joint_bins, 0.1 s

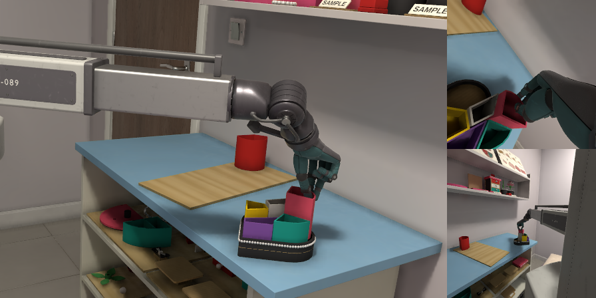R joints 2 90 225 31 -66 -64, 827 66 123, 10 -3 -99, 59 81 3, 0, tips 15 42 121, 23 59 122, 5 52 122, -8 29 64, -17 31 57. Torso joints 615. Base. Camera 691 -989 490, -4 96 -27, 99 7 8

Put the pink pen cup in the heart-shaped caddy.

128 127 128 128 129 128 0 128 128 128 128 128 128 128 128 128 128 128 128 128 128 128 128 128 128 128
